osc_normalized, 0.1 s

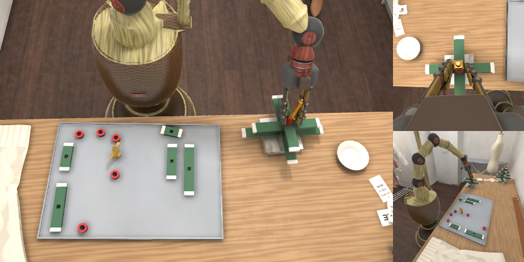R 465 527 142, 45 4 -89, 8 -100 0, 36. Base. Camera 954 174 1080, -43 5 -90, 3 100 4

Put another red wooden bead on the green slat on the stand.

[0.000, 0.000, 0.000, 0.000, 0.000, 0.000, 0.35, 0.000, 0.000, 0.000]
